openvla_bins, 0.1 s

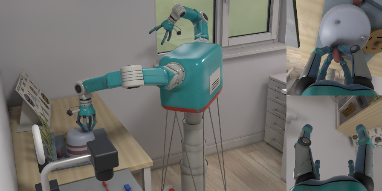R 106 -384 2371, -54 64 55, -82 -25 -52, 126, tips 0 -73 123, 72 0 123, 0 72 123, -72 0 123. L -267 160 1786, 4 94 34, -99 -1 15, 18, tips 0 22 123, 11 0 122, 0 -10 122, -19 0 122. Base. Camera 920, -5 -93 -35

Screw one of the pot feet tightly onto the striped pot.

128 128 128 128 128 128 255 128 128 128 128 128 128 128 128 128 128 128 128 128 128 128 128 128 128 7 128 128 128 128 129 128 128 128 128 128 129 128 128 128 128
